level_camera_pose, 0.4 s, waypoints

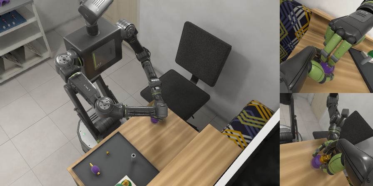R 123 1244 816, -3 100 3, 9 -3 100, 35, tips 15 21 125, 24 72 125, 7 72 126, -10 40 66, -22 39 60. L 126 1288 818, -43 49 -76, -87 -1 49, 48, tips 15 -14 125, 21 -75 125, 4 -78 125, -13 -77 122, -28 -74 109. Base. Camera 1332, 2 79 62, 100 -2 0
R531811454497600503509497600035t500500500i500500500m500500500r500500500l500500500 L531822455457549424413499549048t500500500i500500500m500500500r500500500l500500500 B500500500

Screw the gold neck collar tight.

R531811454495600500457498590035i500499500 L531822455457549424413499549032t499478496i500509498m500509498r500504499
